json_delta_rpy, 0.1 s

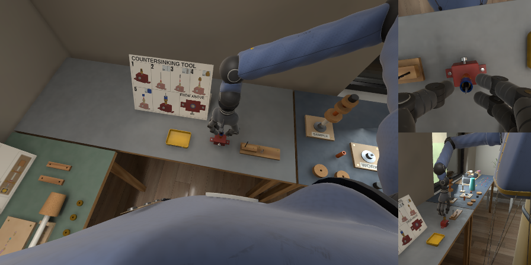R 530 -149 115, -1 0 -100, 44 90 -1, 30, tips 0 -27 177, 15 26 178, -15 26 178. Camera 121 -11 915, 46 -3 -89, -7 -100 0

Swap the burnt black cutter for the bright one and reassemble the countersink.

{"arm": {"position": {"x": 0.0, "y": -0.5, "z": -6.5}}}
